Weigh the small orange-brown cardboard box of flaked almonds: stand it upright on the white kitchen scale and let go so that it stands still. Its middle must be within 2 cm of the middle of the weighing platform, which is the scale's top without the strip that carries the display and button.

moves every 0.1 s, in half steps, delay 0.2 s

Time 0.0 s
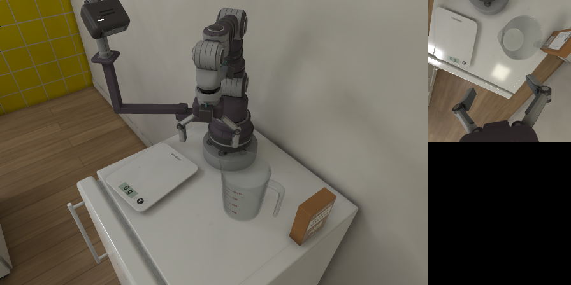C542 R497604365500600500599500487092e508562411

hold
R513502498500506500500
R533508496500514500500
R564514492500524500500
R590522488500530500500
R610526486500534500500
R621530485500536500500
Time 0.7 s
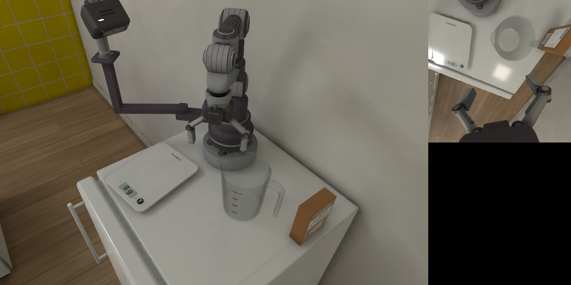C542 R503606364500600500598500478092e510562411

R625534485500536500500
R625536485501538498500
R623540484501538498500
R621544483499538497500
R621550485499538497500
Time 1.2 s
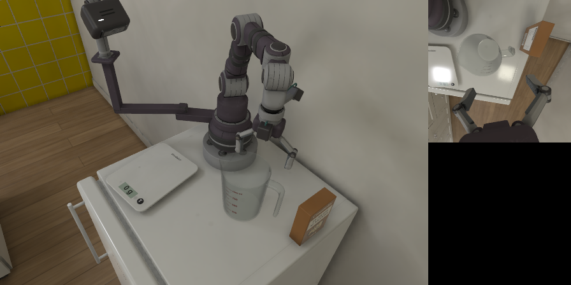C542 R527612361499600500589501455092e516564407

R617556484499538497500
R607562487501536498500
R592570488500538500500
R570570492500536500500
R545562492498532499500
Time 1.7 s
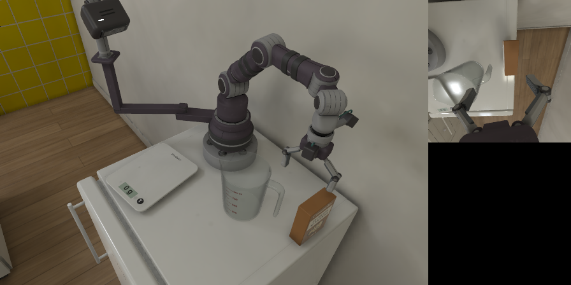C542 R550623358500600501575501433092e527571399

R525544496499524497500
hold
hold
hold
R500502500
